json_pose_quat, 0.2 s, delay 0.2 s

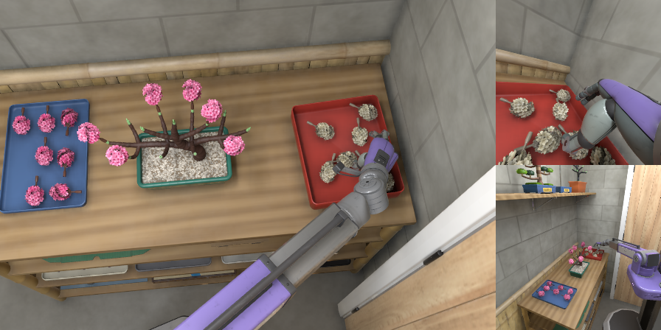R 410 -713 837, 44 -9 -89, 48 -82 32, 71, tips 15 5 122, 24 90 122, 6 90 123, -9 31 75, -18 31 67. Base. Camera 9 -212 2053, 36 -15 -92, -39 -92 0
{"arm": {"position": [0.410, -0.713, 0.837], "rotation": [0.110, 0.931, 0.283, 0.201], "gripper": 0.071, "thumb": [0.015, 0.005, 0.122], "index": [0.024, 0.090, 0.122], "middle": [0.006, 0.090, 0.123], "ring": [-0.009, 0.031, 0.075], "little": [-0.018, 0.031, 0.067]}, "base": [0.000, 0.000, 0.000]}

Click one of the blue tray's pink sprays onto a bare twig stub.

{"arm": {"position": [0.511, -0.663, 0.899], "rotation": [0.061, 0.930, 0.317, 0.177], "gripper": 0.070, "middle": [0.006, 0.091, 0.123], "ring": [-0.009, 0.032, 0.077], "little": [-0.018, 0.032, 0.070]}}
